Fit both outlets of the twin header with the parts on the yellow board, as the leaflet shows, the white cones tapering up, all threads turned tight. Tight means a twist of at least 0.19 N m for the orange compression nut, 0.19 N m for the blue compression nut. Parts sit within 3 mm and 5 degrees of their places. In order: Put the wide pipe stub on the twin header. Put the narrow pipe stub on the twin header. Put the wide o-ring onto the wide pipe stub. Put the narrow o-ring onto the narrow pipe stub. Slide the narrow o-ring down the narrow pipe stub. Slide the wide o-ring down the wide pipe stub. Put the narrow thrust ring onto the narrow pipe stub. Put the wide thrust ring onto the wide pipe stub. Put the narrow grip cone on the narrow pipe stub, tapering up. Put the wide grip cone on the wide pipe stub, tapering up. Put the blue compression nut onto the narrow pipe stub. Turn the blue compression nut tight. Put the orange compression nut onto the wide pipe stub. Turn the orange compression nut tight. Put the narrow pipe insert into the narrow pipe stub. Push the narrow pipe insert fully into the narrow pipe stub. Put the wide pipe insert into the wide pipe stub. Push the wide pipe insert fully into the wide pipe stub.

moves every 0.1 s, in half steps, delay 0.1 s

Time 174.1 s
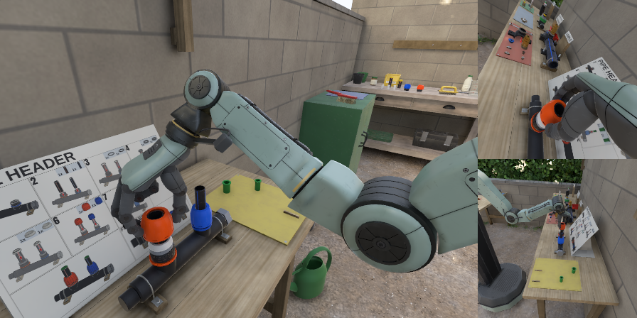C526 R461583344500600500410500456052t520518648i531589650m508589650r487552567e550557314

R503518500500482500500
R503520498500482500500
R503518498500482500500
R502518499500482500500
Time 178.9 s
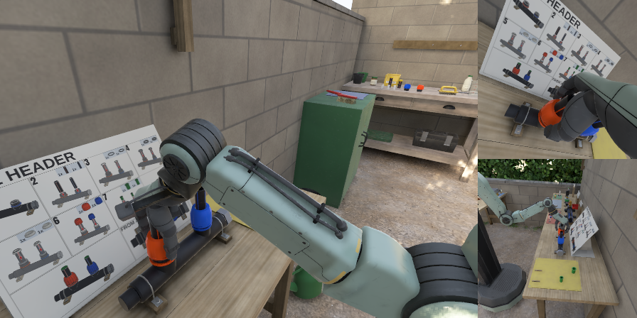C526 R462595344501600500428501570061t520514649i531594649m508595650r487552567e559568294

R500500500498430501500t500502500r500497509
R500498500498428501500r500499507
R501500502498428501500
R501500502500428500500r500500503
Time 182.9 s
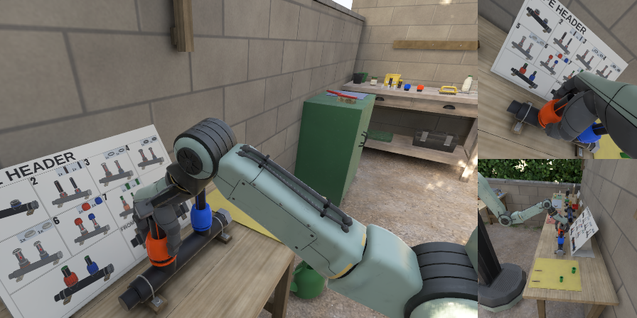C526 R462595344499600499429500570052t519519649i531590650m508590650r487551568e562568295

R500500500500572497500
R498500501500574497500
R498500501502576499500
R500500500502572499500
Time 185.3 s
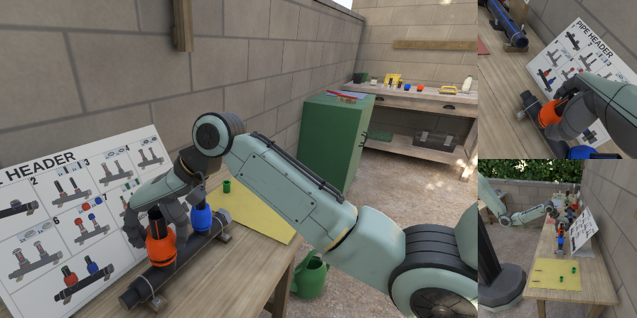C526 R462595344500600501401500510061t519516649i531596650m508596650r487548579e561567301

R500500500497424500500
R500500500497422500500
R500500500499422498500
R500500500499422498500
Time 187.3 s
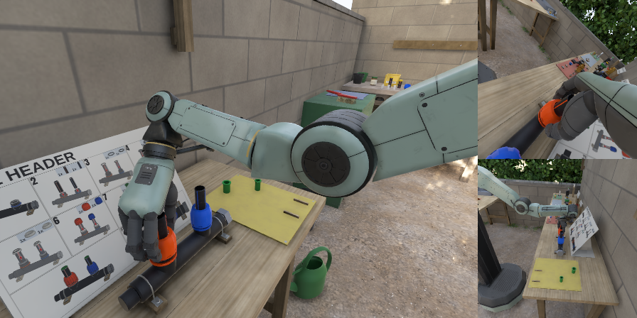C526 R462595343500600500473500404054t519518649i531591650m508591651r487548579e533536324

R501502502498568501500t501511499i499497499m500496498r500501497
R501500502498574501500t501516498i499496499m500494498r500500496
R501500502500576500500t501514498i499495499
R500500500501578502500t501514498i499492499m500492498r500500497
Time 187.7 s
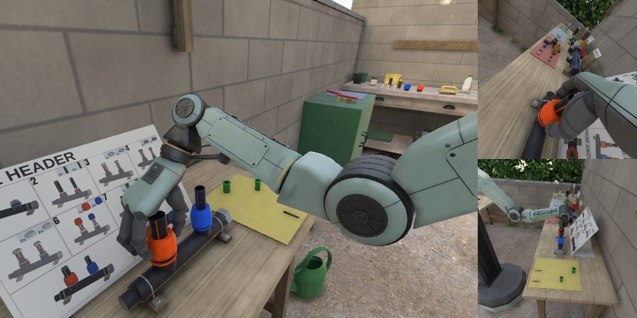C526 R462595344501600499429500430052t519520649i531591650m508590650r487549576e545551319

R500500500501578502500r500500497
R500500500500578500500r500500497
R498500501500576500500r500501497
R498500501501574502500i499493499r500501497
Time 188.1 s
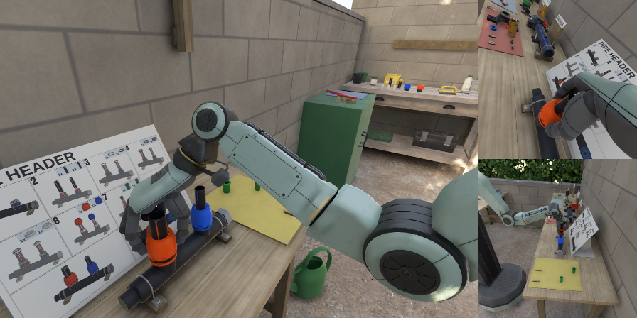C526 R462595344500600499402500482051t519520649i531590650m508590650r487549573e556562308

R500500500503574500500
R500500500502572499500r500501497
R500500500500570500500
R500500500500570500500
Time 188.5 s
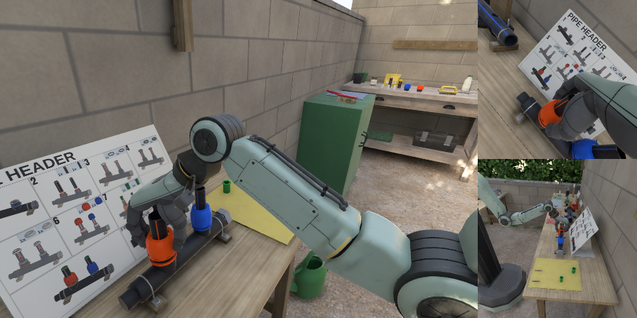C526 R462595344500600500407500536051t519519649i531590650m509590650r487550569e562567299

R500500500500572500500r500502499
R500500500502572499500
R500500500502572499500
R500500500500572500500
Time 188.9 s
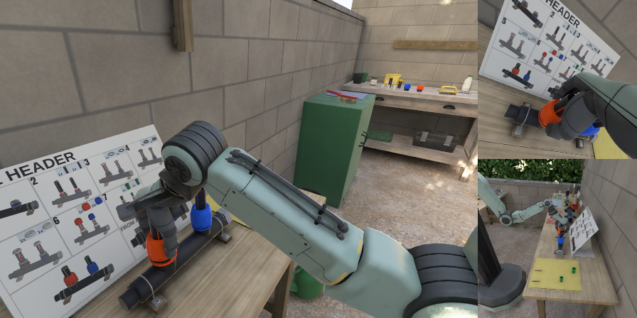C526 R462595344500600500439500579051t519519649i531590650m509590650r487552568e560568293

R500500500500574500500
R500500500500576497500
R500500500500570497500
R500498500502542499500
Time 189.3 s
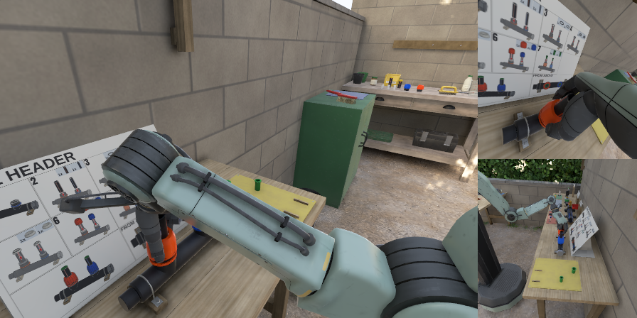C526 R462595344499600500491500600051t519519649i531590650m509590650r487552568e550563291

hold
hold
hold
hold
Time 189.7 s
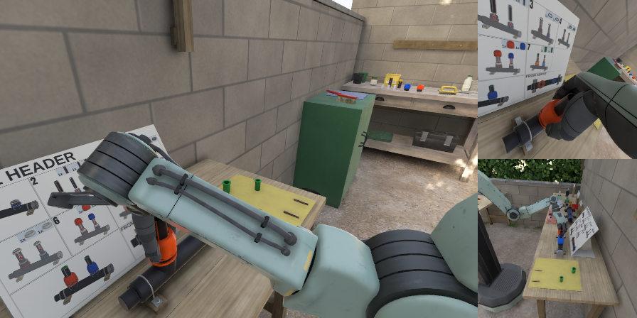C526 R462595344500600501503499600051t518519649i531590650m508590650r487552568e546561291

R500500500499496498500t502510499i499495499m500495499
R501498502500492500500t500503500i500499500m500499500
R500498500500484500500t500499500i500501500m500501500
R500500500500474500500
R500500500500456500500t499500500i500501500m500501500
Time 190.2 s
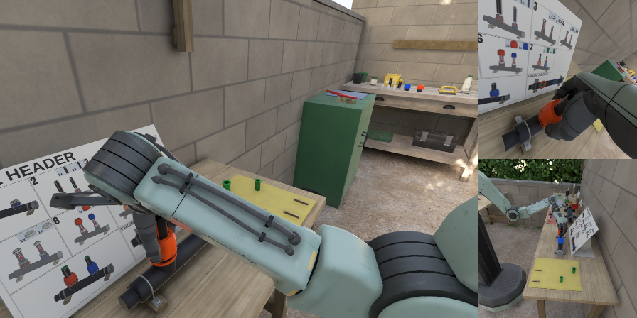C526 R462595344500600500496500600054t519518649i531590650m508590650r487552568e547562291

R500500500500442500500t499500500i500501500m500501500
R501502502500434500500t499497500i500504500m500503500
R501502502498428501500t500497500m500504500
R500500500498426501500m500503500
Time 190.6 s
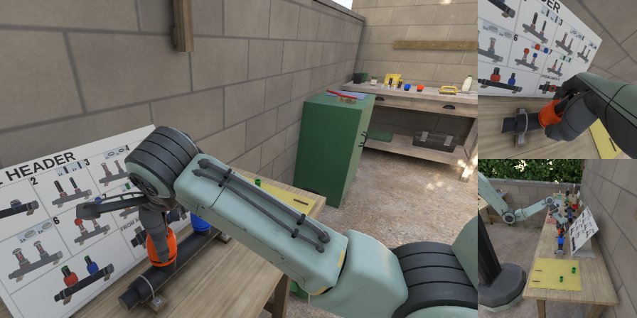C526 R462595344501600500457500590057t518516649i531592650m508592650r487552568e556566292

R500500500498428501500t501500500i500502500m500502500r500498503
R502500499498428501500t501502500r500497507
R502500499498428501500r500497508
R500502500498430501500r500498508
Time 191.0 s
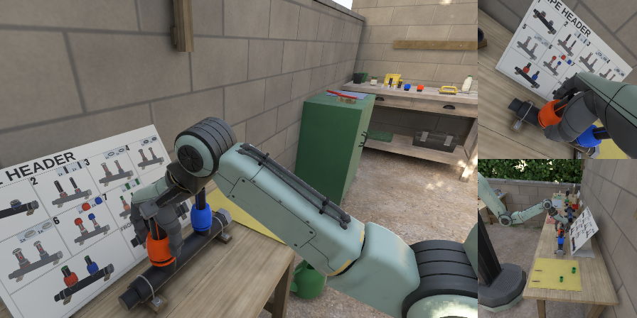C526 R462595344500600500416500554062t519515649i531596650m508596650r487550571e562568296

R500502500498430501500
R500500500500428500500r500500503
R500500500500426500500r500500502
R500500500497426500500
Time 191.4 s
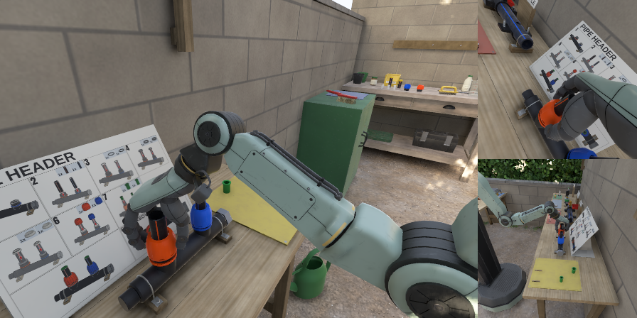C526 R462595344500600501400500503061t519516649i531596650m508596650r487548578e560566303

R500500500497424500500
R500500500497422500500
R502500499499422498500
R502498499499424498500
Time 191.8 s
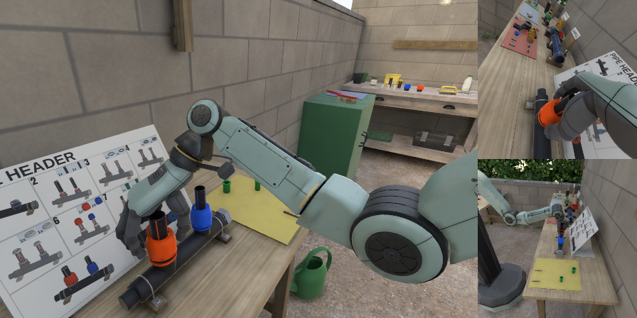C526 R462595344500600500415500447061t519516649i531596650m508596650r487548580e552558313

R500498497499426498500
R500498500499428498500
R500498500499434498500
R500498500500440500500
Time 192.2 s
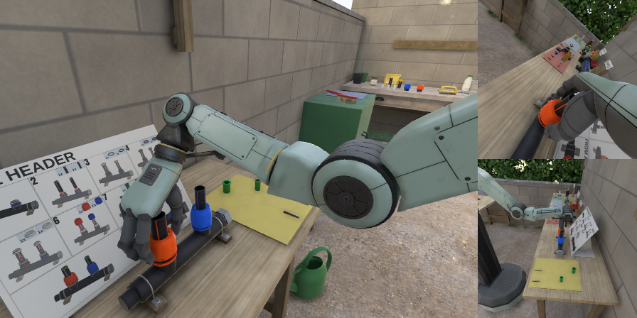C526 R462595344500600500457500410061t519516649i531596650m508596650r487548580e539544322

R502500499500452500500
R500498497500474500500
R500498500
hold
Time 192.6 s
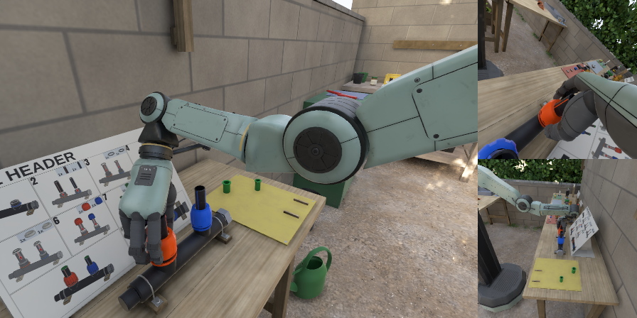C526 R462595343500600500490500401061t519516649i531596650m508596650r487548580e530532326

hold
hold
R500500500500504500500t500501500i500499500m500498500
R500500500500510500500t500505500i500495500m500495500
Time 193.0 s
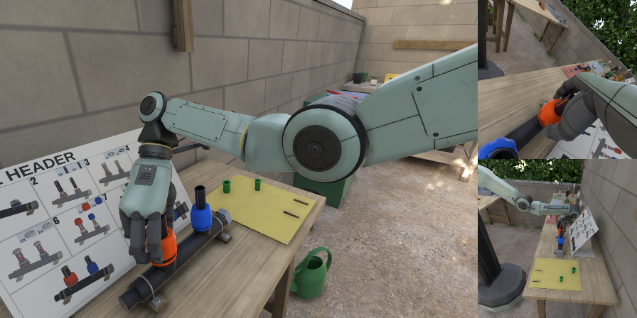C526 R462595343500600500490500401061t519516649i531596650m508596650r487548580e530532326

R500500500500518500500m500494500
R500500500500526500500t500505500i500495500m500494500
R500500500500542500500t501499500i500494500m500499500
R500502500500558500500t501503500i499498500m500498499
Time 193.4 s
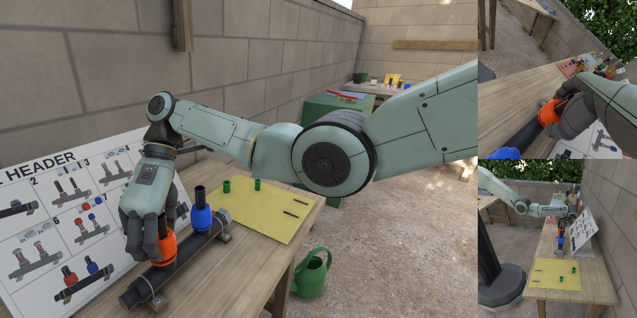C526 R462595344500600500473500404054t519518649i531592650m508591651r487548580e533537325

R500502500500568500500t501509499i499496499m500496498r500501497
R501500502500572500500t502515498i499495499m499494498r500500496
R501500502500576500500
R500500500501578502500t502514498i499493499m500493499r500500497
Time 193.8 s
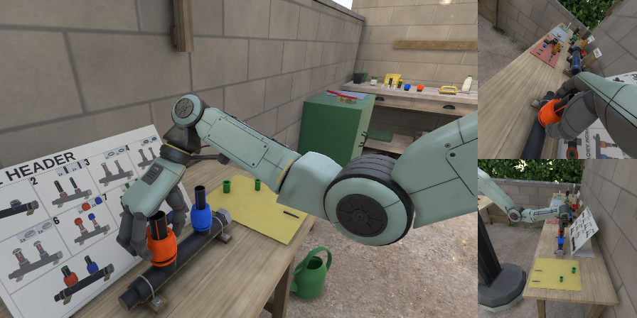C526 R462595344501600500429500430053t519519649i531591650m508591650r487549577e545551319

R500500500501578502500r500500497
R500500500500578500500r500500497
R500500500500576500500t501513498m500493498r500500497
R499500498501574502500r500501497
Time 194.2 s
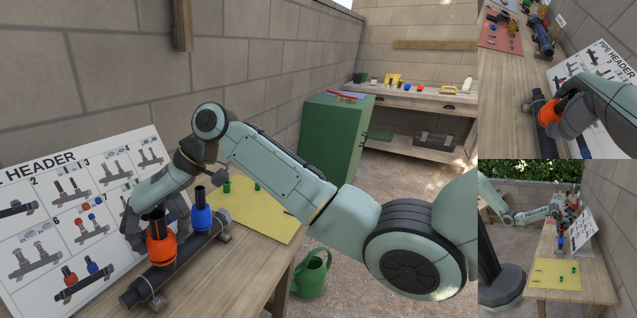C526 R462595344501600499402500482052t519520649i531591650m508590650r487548573e556562308

R499500498501572502500
R500500500500572500500t501514498r500501497
R500500500502572499500
R500500500502570499500
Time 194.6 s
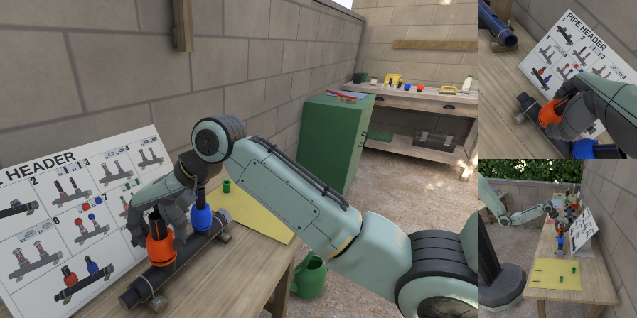C526 R462595344499600499407500536052t518519648i531590650m508590650r487550570e562568299

R500500500502570499500r500501498
R500500500502572499500
R498500501502572499500
R498500501500572497500
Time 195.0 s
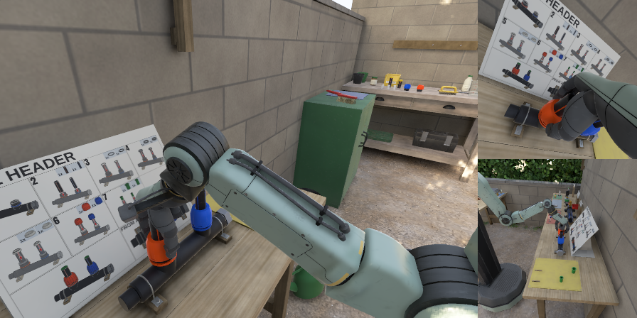C526 R462595344499600500439500579052t518519648i531590650m508590650r487551568e560568293

R500500500500574497500
R500500500502578499500
R500498500502570499500
R498498501499542498500
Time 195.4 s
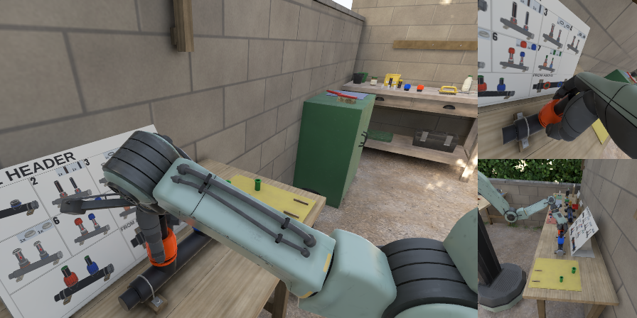C526 R462596344499600500491500600052t518519648i531590650m508590650r487551567e551564291

R498498501499514498500
hold
hold
R500498500500496500500t502510499i500496499m500496499r500501500
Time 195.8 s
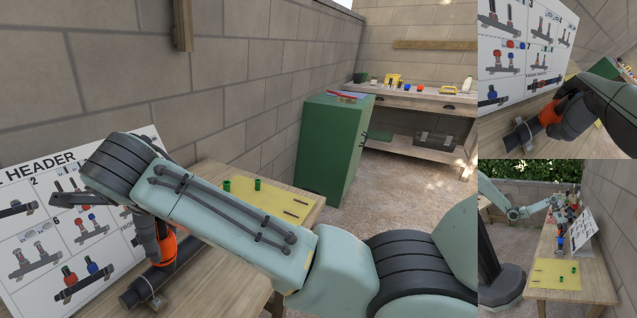C526 R462596344499600500503500600052t518519648i531590650m508590650r487551567e546561291

R500498500500492500500t501503500i500499500m500499500r500501500
R498498501500484500500t499500500i500501500m500501500r500499500
R498500501500472500500t499499500r500499500
R500500500499456498500i500501500m500501500
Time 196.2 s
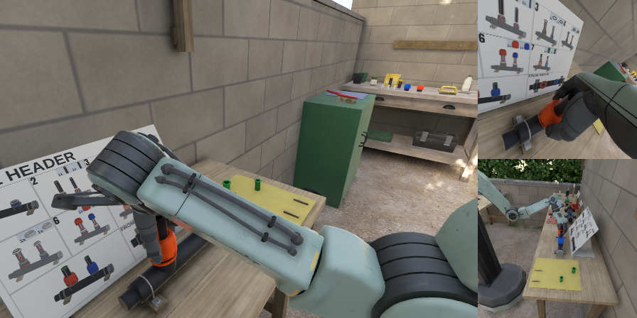C526 R462595344499600500493500600055t518517649i531591650m508591650r487551567e548562291

R502500499499442498500t499500500i500501500m500501500
R503502500500434500500t500497500i500503500m500503500
R501502502501428502500m500503500
R500500500500426503500
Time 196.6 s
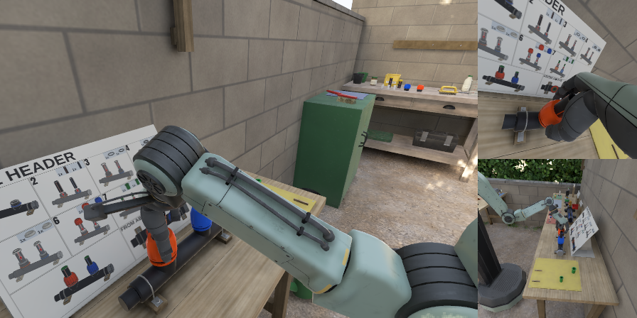C526 R462595344500600500451500587058t517516649i531593650m508593650r487550567e556566292

R500500500498428501500t501501500i500502500m500502500r500499505
R500502500500430500500i500502500r500499506
R500500500500430500500t502502500r500499506
R500500500497430500500r500499507
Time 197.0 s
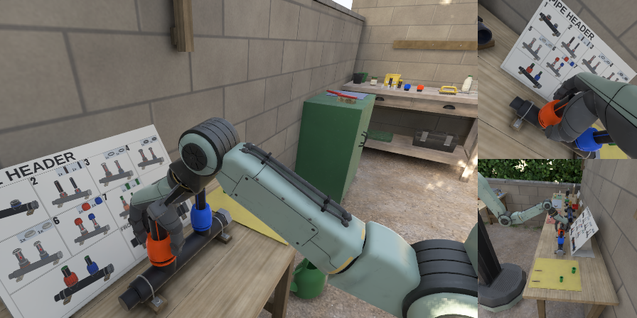C526 R462595344500600501412500548061t518515649i531595650m508596650r487549572e562568296

R500500500497430500500r500499506
R502502499498428501500
R500500500498426501500r500500502
R500500500497426500500
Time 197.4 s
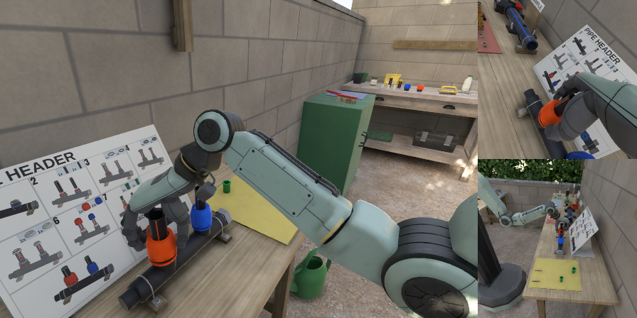C526 R462595344500600501400500496061t519516649i531596650m508596650r487548579e560566303

R500500500497424500500r500500501
R500502500499422498500
R502500499499422498500
R502498499499424498500
